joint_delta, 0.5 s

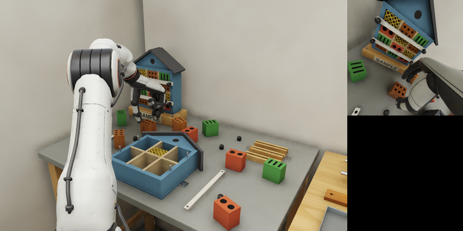R joints -51 40 63 -52 66 47, 616 540 909, 0 0 -100, 100 0 0, 64, tips 21 24 177, 34 109 178, 9 110 178, -14 57 94, -30 55 84. Torso joints 392. Base. Camera -73 -354 1384, 63 67 -39, 73 -69 -2

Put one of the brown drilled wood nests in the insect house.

R500504516499479520489t500505500i500495500m500494500r500500499l500500500 B500500500
